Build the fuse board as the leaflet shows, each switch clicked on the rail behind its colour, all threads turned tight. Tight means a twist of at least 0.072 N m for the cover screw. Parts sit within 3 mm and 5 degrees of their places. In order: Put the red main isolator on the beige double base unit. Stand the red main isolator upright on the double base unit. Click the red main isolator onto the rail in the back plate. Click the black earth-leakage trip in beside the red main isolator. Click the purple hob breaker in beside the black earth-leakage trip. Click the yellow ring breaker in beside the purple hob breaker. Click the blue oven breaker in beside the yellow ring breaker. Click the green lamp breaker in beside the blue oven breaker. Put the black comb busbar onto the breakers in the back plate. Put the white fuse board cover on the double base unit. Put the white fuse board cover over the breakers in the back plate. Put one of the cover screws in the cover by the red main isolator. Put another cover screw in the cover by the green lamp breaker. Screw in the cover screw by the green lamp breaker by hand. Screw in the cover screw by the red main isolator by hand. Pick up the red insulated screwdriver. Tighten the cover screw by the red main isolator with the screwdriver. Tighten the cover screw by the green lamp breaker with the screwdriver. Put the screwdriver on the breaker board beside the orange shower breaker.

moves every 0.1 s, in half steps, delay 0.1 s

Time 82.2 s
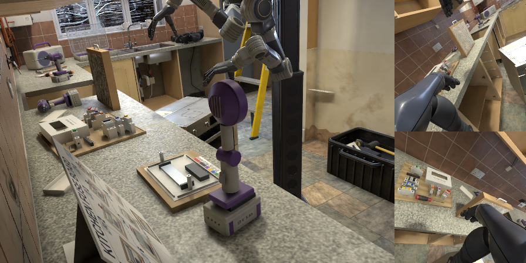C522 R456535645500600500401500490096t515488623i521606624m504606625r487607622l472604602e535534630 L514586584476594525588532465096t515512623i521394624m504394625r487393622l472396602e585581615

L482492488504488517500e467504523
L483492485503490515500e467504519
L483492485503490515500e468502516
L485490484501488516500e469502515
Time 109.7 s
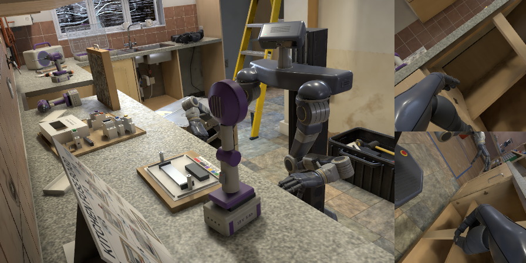C522 R484672618474595482558500419000t515541624i517552625m506544568r490541561l478541555e520674681 L564678508437577485574564518096t515512623i521394624m504394625r487393622l472396602e596684583

R503502501 L501504502
R503514501e500516500 L501514502e498514501
R503530501e498532501 L502530499e499534498
R500544500e502544499 L502544499e500542500
R500550500e508546497 L502552499e500540504
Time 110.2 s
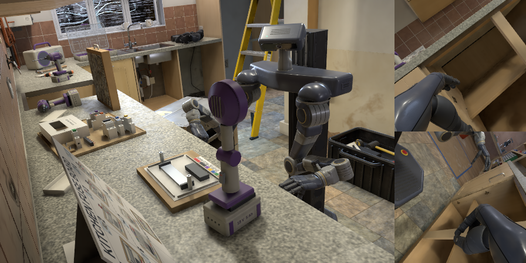C522 R484675618475595482558500419000t515541624i517552625m506544568r490541561l478541555e521678681 L564682508437577485574564518096t515512623i521394624m504394625r487393622l472396602e595687583

R502546499e506544498 L501548502e500538504
R503540501e500540500 L501540502e501540502
R503538501e500540500 L502538499e500542500
R500536500e497538499 L502536499e499540498
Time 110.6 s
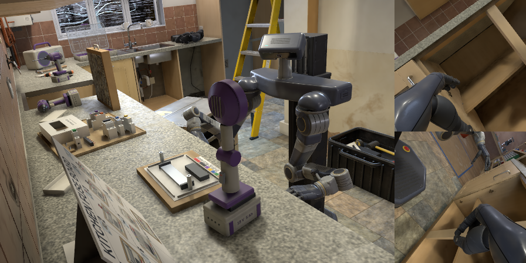C522 R484686618474595482558500419000t515541624i517552625m506544568r490541561l478541555e522687681 L563692508437577485574564518096t515512623i521394624m504394625r487393622l472396602e595696584

R500526500e491534501 L503528501e500540496
R503512501e491518504 Le501526494
hold
hold
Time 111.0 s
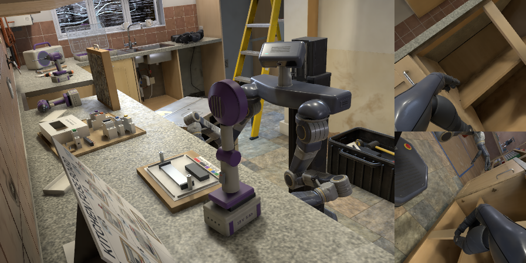C522 R484692618475595482559500419000t515541624i517552625m506544568r490541561l478541555e520694681 L564698508437577485574564518096t515512623i521394624m504394625r487393622l472396602e595704583

L500502500
R500500500
hold
Rt500502499i500499500
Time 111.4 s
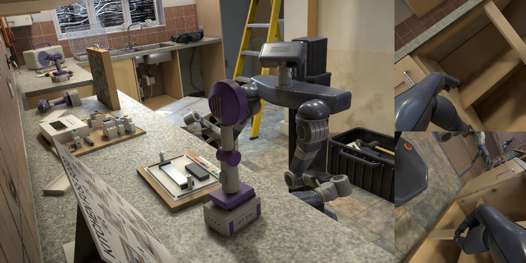C522 R484692618474595482558500419000t515541624i517552625m506544568r490541561l478541555e520694681 L563698508437577485574564518096t515512623i521394624m504394625r487393622l472396602e596704583

Rt500491502i500512503m500499510
Rt500471504i499529503m498508535r500500502l500499501
Rt500459502i505545499m499535552r500499503l501499502
Rt501460498i507540496m499559543r500498503l501499504
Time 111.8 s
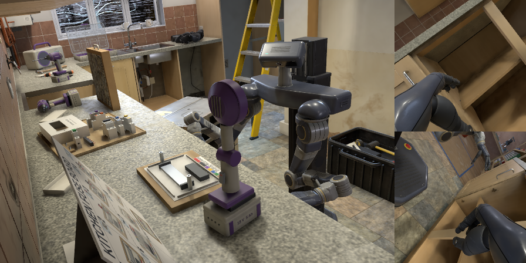C522 R484692618474595482558500419008t515530626i517566629m506542582r490541561l478540555e520694681 L563698508437577485574564518096t515512623i521394624m504394625r487393622l472396602e596704583

Rt500472495m501553521r500499503l500499504
Rt500485496i503513496m502529503l500500502
Rm501511499l500500501
Rr500501501
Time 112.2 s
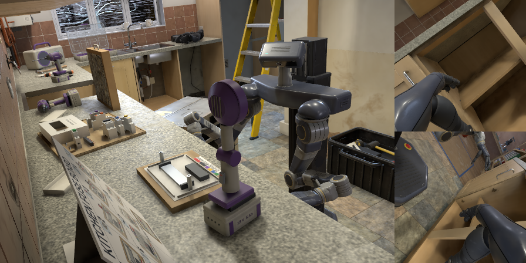C522 R484692618474595482558501419096t515491624i523604625m505600626r490539565l479539559e520694681 L563698508437577485574564518096t515512623i521394624m504394625r487393622l472396602e596704583

hold
R502500499
R503500493497500499500
R503498486
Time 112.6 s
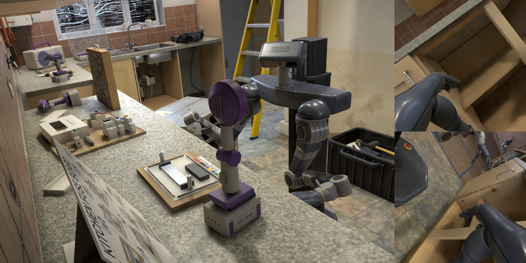C522 R484692618475595482558500419096t515487623i523602626m506606625r490540566l479539559e520694681 L563698508437577485574564518096t515512623i521394624m504394625r487393622l472396602e596704583

R505498478496498498500e497508481
R507500470492498495500e499512472
R509500463490498495500e502514470
R512500456488498493500e503516465
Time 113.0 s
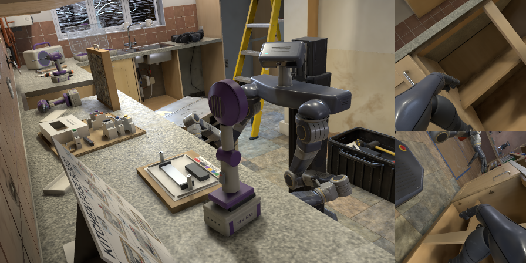C522 R485692612478595477559495420096t515487623i523602626m506606625r490540566l479539559e520695678 L563698508437577485574564518096t515512623i521394624m504394625r487393622l472396602e596704583

R515500450486498490500e505518459
R521502444487498487500e508518457
R526506440487496487500e513518454
R531508437487496484500e521520451
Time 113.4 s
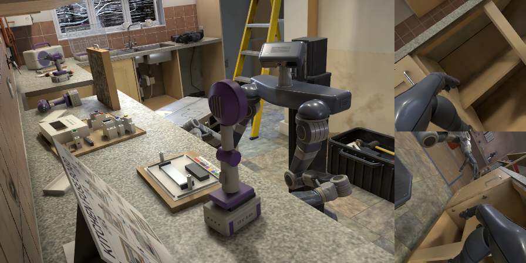C522 R489692600486594468560482422096t515487623i523602626m506606625r490540566l479539559e521699669 L563698508437577485574564518096t515512623i521394624m504394625r487393622l472396602e596704583

R539512435487496480500e527520449
R546516435488496477500e533520452
R553520438489496476500e538520456
R559524440493496474500e545518459
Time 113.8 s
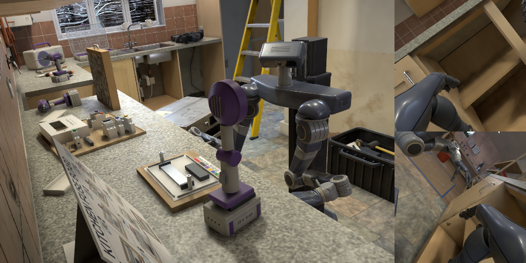C522 R499695585502591459558466426096t515487623i523602626m506606625r490540566l479539559e526704658 L564698508437577485574564518096t515512623i521394624m504394625r487393622l472396602e595704583

R567530442496496472500e551516465
R575536450500496471500e556514473
R580542458504496469500e560512483
R587548465508496469500e561510491
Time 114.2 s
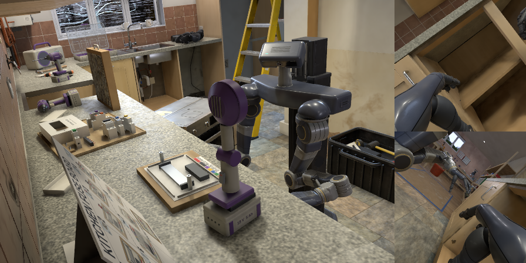C522 R515703573524588459551452428096t515487623i523602626m506606625r490540566l479539559e537707650 L564698508437577485574564518096t515512623i521394624m504394625r487393622l472396602e596704583

R591554475512496471500e560508501
R592558488515494471500e558504513
R594562501518494472500
R594566513521494474500
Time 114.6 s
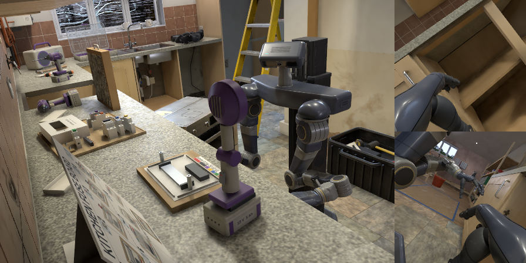C522 R536715569545584469542449425096t515487623i523602626m506606625r490540566l479539559e550709650 L564698508437577485574564518096t515512623i521394624m504394625r487393622l472396602e596704583

R592566524524492478500
R587566535526492481500e534494542
R580566546528492484500e525492550
R578574559532492487500e520490556
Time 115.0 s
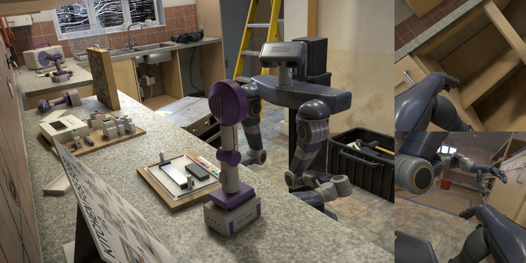C522 R555729575560579486539456419096t515487623i523602626m506606625r490540566l479539559e560708657 L564698508437577485574564518096t515512623i521394624m504394625r487393622l472396602e596704583

R565566563530492490500e513488553
R552558566527492494500e505488549
R544556569527492497500e500486548
R534552568525494498500e495486544
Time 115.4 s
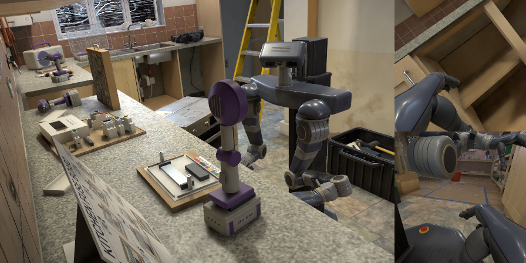C522 R570744590566575508541473413096t515487623i523602626m506606625r490540566l479539559e564705669 L564698508437576485574564518096t515512623i521394624m504394625r487393622l472396602e596704583

R525546565523494499500e493488540
R516540561523494502500e489490535
R511534557519494504500e487488532
R506528551517494504500e487488528
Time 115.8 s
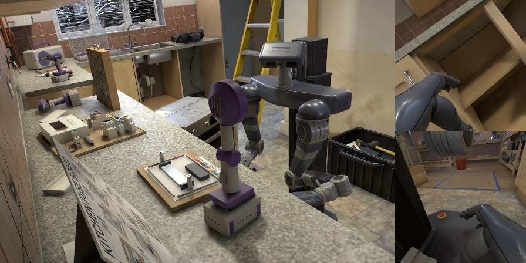C522 R574754605565572524545489411096t515487623i523602626m506606625r490540566l479539559e562703678 L564698508437576485574564518096t515512623i521394624m504394625r487393622l472396602e596704583

R503524541514496503500e487492520
R500518533511498502500e489494516
R499512524507498503500e491494513
R500508514504498502500
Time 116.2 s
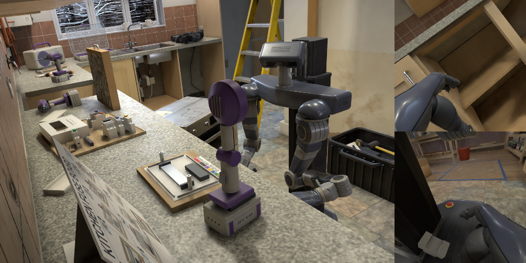C522 R575759614563571533548499412096t515487623i523602625m506606625r490540566l479539559e559701683 L564698508437576485574564518096t515512623i521394624m504394625r487393622l472396602e596704583

R500504507
hold
hold
hold
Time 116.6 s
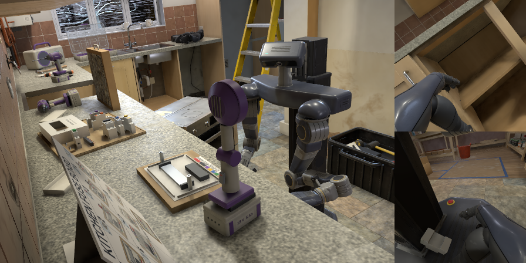C522 R575759615562571534548500412096t515487623i523602625m506606625r490540566l479539559e559700684 L564698508437576485574564518096t515512623i521394624m504394625r487393622l472396602e596704583

hold
hold
hold
hold
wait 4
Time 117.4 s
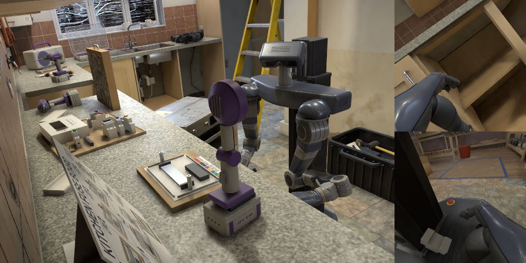C522 R575759615562571534548500412096t515487623i523602625m506606625r490540566l479539559e559700684 L564698508437576485574564518096t515512623i521394624m504394625r487393622l472396602e596704583

hold
hold
hold
hold
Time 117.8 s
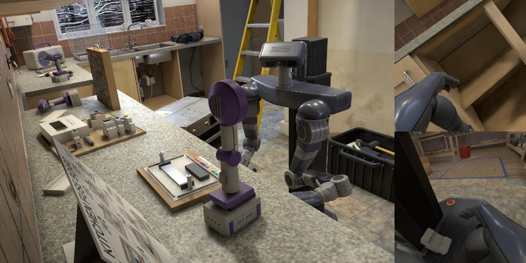C522 R575759615562571534548500412096t515487623i523602625m506606625r490540566l479539559e559700684 L564698508437576485574564518096t515512623i521394624m504394625r487393622l472396602e596704583

hold
hold
hold
hold
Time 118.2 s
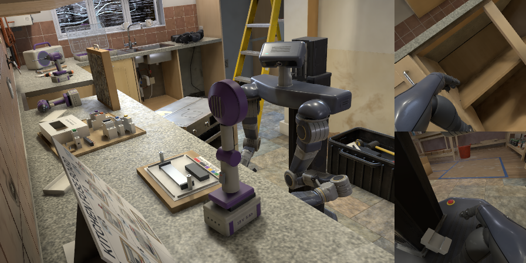C522 R575759615562571534548500412096t515487623i523602625m506606625r490540566l479539559e559700684 L564698508437576485574564518096t515512623i521394624m504394625r487393622l472396602e596704583

hold
hold
hold
hold
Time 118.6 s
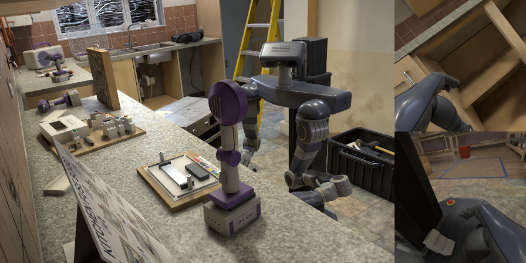C522 R575759615562571534548500412096t515487623i523602625m506606625r490540566l479539559e559700684 L564698508437576485574564518096t515512623i521394624m504394625r487393622l472396602e596704583

hold
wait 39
R504524502507500486500t500513502i500494501m500492501
R508546505514500474500t500518502i500488501m500487501
R510550505517500470500t500516501m500488500
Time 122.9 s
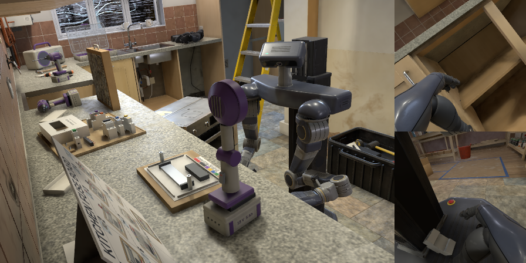C522 R575761616565567536548500412096t515490623i523602626m506604625r490540566l479539559e559701682 L564698508437576485574564518096t515512623i521394624m504394625r487393622l472396602e596704583

R513548506515498471500t500510500i501495498m500489499
R520542509512500478500i501495499m500496500
R526538514509500485500i500498499m500495500
R529530519505500492500i500496500m500496500
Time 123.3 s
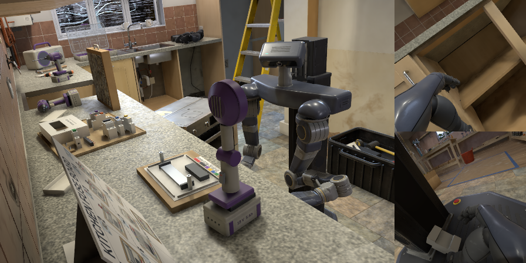C522 R579771617577548543549500413068t515507624i524590626m506590625r490540566l479539559e557706670 L564698508437577485574564518096t515512623i521394624m504394625r487393622l472396602e596704583

R531522518t500504500i499500500m500499500
R534518519t501509500i500497500m500497500r500500498l500500499
R532516517500500500500t500502500i500498500m500499500r499500500l501500500
R524514515t500497500r500500501l500500501
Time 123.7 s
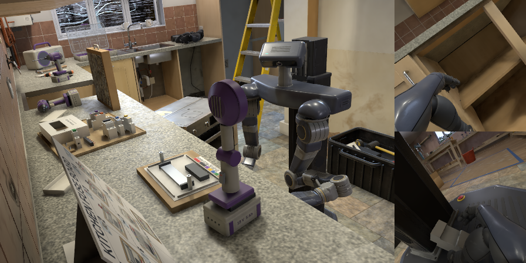C522 R586777621579544544549500413061t515511624i523587625m506587625r490540565l479539559e557706670 L564698508437577485574564518096t515512623i521394624m504394625r487393622l472396602e596704583

R518510512l500500501
R512506507
hold
hold
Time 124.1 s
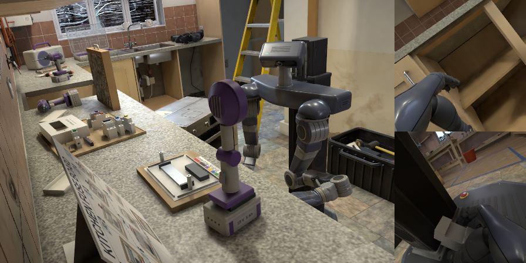C522 R590779624579543544549500413062t515509624i523586625m506586625r490540566l479539560e557705672 L564698508437576485574564518096t515512623i521394624m504394625r487393622l472396602e596704583

Rt500504500i500496500m500496500
Rt500505500i500495500m500495500
Rt500505500i500495500m500495500
Rt500504500i500495500m500495500
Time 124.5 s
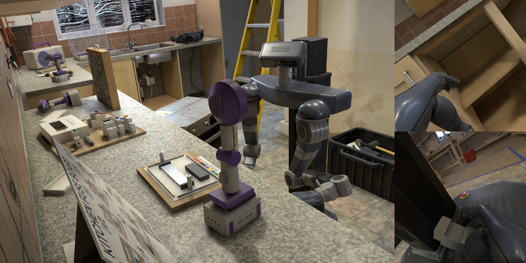C522 R590779624579544544549500413056t515512624i523582625m506583625r490540566l479539560e557705672 L564698508437576485574564518096t515512623i521394624m504394625r487393622l472396602e596704583

Rt500504500i500495500m500495500
Rt500504500i500495500m500495500
Rt500504500i500495500m500495500
Rt500504500i500495500m500495500
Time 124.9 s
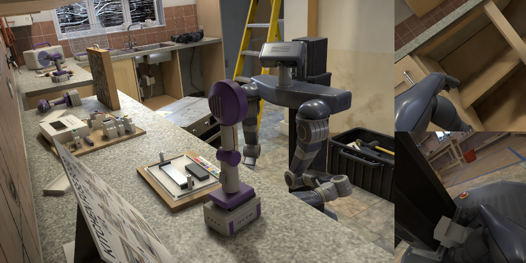C522 R590779624579544544549500413045t515516624i523576625m506576625r490540566l479539560e557705672 L564698508437576485574564518096t515512623i521394624m504394625r487393622l472396602e596704583

Rt500504500i500495500m500495500
Rt500504500i500495500m501495500
Rt500504500i500495500m501495500
Rt500499500i500495500m500495500
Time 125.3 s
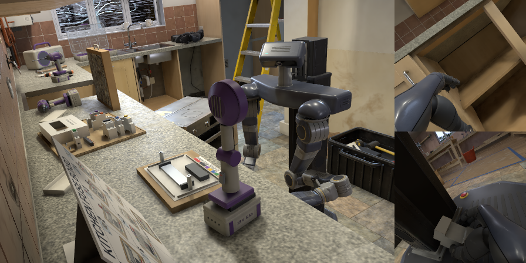C522 R590779624579544544549500413036t515520624i523571625m506571625r490540566l479539560e557705672 L564698508437576485574564518096t515512623i521394624m504394625r487393622l472396602e596704583

Rt500506499i500497499m500497499r500500499
Rt501519496i499493498m499493497r500500497l500500498
Rt503531491i498488496m499489495l501500497
Rt503532490i498486496m499487495r500500497
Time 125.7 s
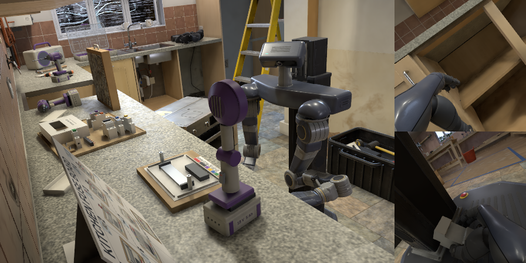C522 R590779624579544544549500413031t515522624i524568625m506568625r490540565l479539559e557705672 L564698508437576485574564518096t515512623i521394624m504394625r487393622l472396602e596704583

Rt503532489i498484495m500485494r500500497l501501497
hold
Rr500500497l500500498
Rr500500497l500500498
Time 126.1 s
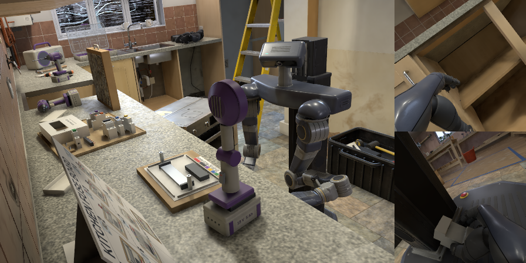C522 R590779624579544544549500413030t515523624i523568625m507568625r491540561l479540555e557705672 L564698508437576485574564518096t515512623i521394624m504394625r487393622l472396602e596704583

hold
R499496498r499501497l500501498
R493484497
R487470494
